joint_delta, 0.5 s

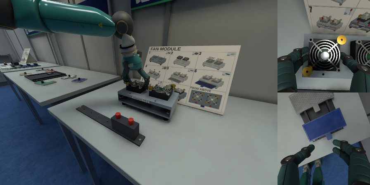R joints 64 101 -45 137 -93 80 -11, 367 -337 194, 25 -9 -96, -36 -93 -1, 47, tips 0 -33 145, 12 31 146, -12 31 146. L joints 70 70 -60 106 -113 73 -37, 539 277 96, 35 0 -94, -1 -100 0, 79, tips 0 50 145, 12 -46 146, -12 -46 146. Torso joints 467. Base. Head 32 25. Camera 186 49 250, 77 48 -42, 53 -85 0

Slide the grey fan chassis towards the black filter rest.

R500500500500500499500501t500500500i500500500m500500500 L500499500500500500501480t500469496i500524497m500524497 B500500500 E500500
